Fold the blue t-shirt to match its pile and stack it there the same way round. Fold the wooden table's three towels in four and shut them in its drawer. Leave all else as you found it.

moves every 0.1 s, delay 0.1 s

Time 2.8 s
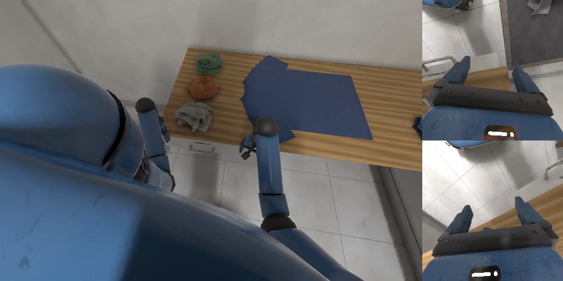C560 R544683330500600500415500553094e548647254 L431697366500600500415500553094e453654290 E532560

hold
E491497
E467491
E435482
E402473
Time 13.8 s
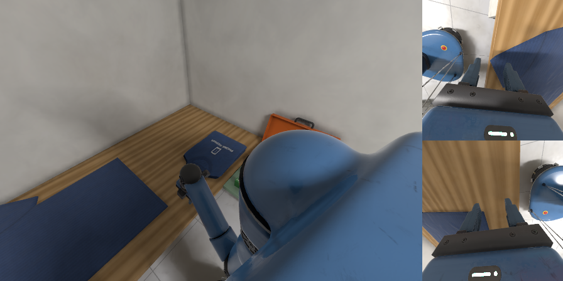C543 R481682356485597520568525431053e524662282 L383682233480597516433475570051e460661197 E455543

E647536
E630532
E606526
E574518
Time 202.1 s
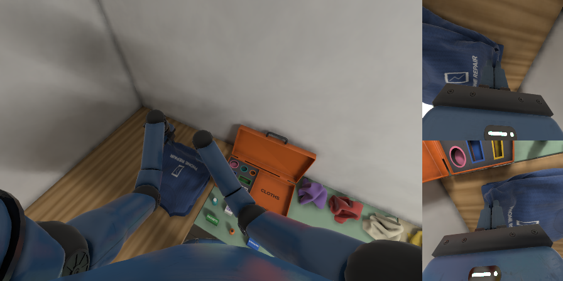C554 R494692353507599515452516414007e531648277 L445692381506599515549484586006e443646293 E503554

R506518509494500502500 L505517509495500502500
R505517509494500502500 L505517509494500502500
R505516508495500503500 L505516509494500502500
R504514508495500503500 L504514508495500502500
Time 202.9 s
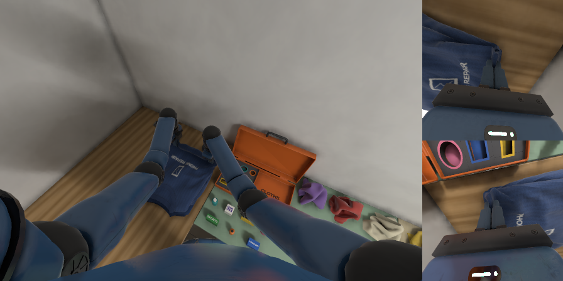C554 R498706360500600500451500413007e531643287 L449706388500600500549500587006e446635308 E503554

hold
hold
hold
hold
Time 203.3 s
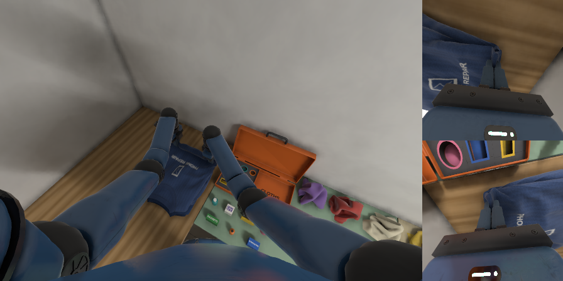C554 R498706360500600500451500413007e531643288 L449706388500600500549500587006e446634309 E503554

hold
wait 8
R501502501 L501501501
R502505502 L502504502
R502508504499500501500 L502508505499500501500
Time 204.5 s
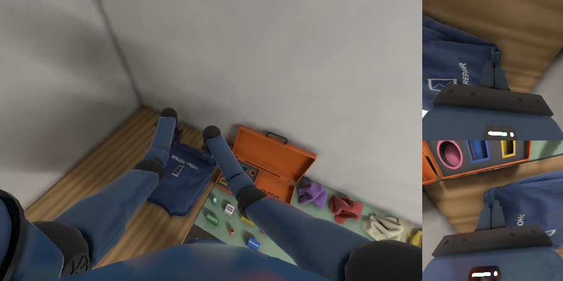C554 R499706361500600500451500413007e531643288 L450706388500600500549501587006e447633310 E503554

R503510505 L503511506
R504511507499500501500 L504511507499500501500
R503511506498500501500 L504511506
R503509505 L503508504499500500500
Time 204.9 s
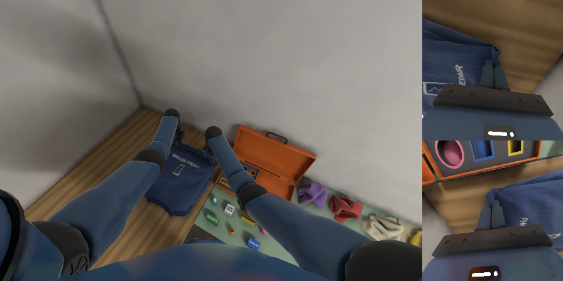C554 R500711363499600498451498413007e531641290 L451711391499600498549502587006e448627315 E503554

R502506503500500500531 L501505502499500500531
R501502502 L501502502
R501501501
R501500501 L501499501
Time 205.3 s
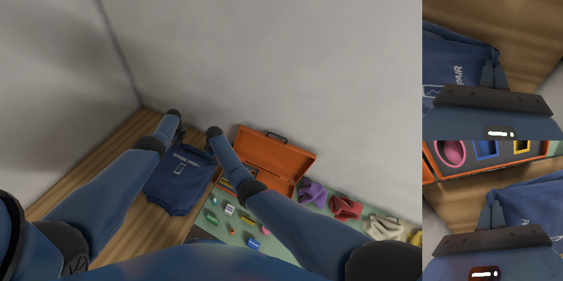C554 R501713365499600498451498413009e531639293 L452713392499600497549503587006e448619322 E503554

R501500501
R501499501 L501499502e501487508
R501499501 Le501483511
R501499501 Le501494504
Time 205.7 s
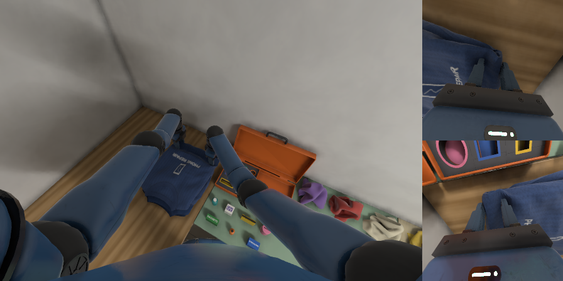C554 R501713365499600498451497413038e531639293 L452713393498600497549503587037e449615324 E503554

R501499502 L501498500e500508495
R501494502501500499500 L501494503501500499500e499518487
R502487503502500499505 L502489505503500499505e499526482
R502481504504500498500 L502482505505500498500
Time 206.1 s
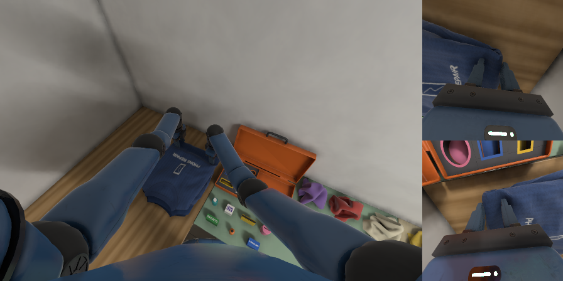C554 R502711366500600499451499413038e531638294 L452711394499600498549502587037e449617323 E503554

R502477504506500497500 L502477504506500497500
R502476501507500496500 L499476503507500496500
R502477498507500495500 L495477502507500495500
R502480495508500495500 L488479502507500495500
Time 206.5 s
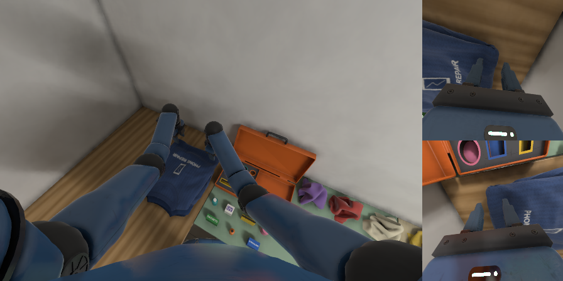C554 R503701367504600508451509413043e531641290 L452702396504600508549491587042e447630313 E503554

R501481492508500496500 L482481503508500496500
R501483489508500496500 L477483502508500496500
R501485487508500495500 L474485501508500495500
R500489487507500496500 L477489500507500496500
